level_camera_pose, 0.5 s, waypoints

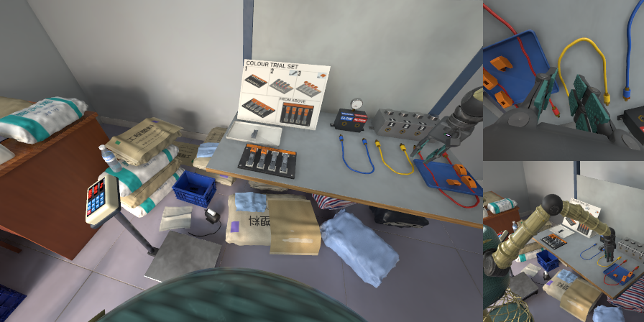R 698 467 512, 4 99 12, -64 -7 76, 33. Head 13 45. Camera 545, 0 70 71, 100 0 0
R674617378504599512436493576033 E500500

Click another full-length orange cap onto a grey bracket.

R708621375503600503405502531033
